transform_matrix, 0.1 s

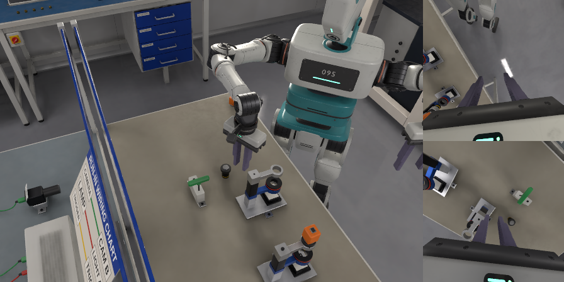R 566 -186 231, 0 0 -100, -32 -95 0, 26. L 421 310 290, 0 0 -100, -44 90 0, 60. Base. Camera 1303 -6 1135, -64 -25 -73, -37 93 1
right matrix: 0.949 -0.316 0.000 0.566 -0.316 -0.949 0.001 -0.186 -0.001 -0.001 -1.000 0.231; gripper: 0.026
left matrix: -0.899 -0.438 0.000 0.421 -0.438 0.899 -0.004 0.310 0.002 -0.003 -1.000 0.290; gripper: 0.060
base: 0.000 0.000 0.000

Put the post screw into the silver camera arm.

right matrix: 1.000 -0.008 -0.002 0.566 -0.008 -1.000 0.001 -0.225 -0.002 -0.001 -1.000 0.216
left matrix: -0.899 -0.438 0.000 0.421 -0.438 0.899 -0.003 0.310 0.001 -0.003 -1.000 0.290
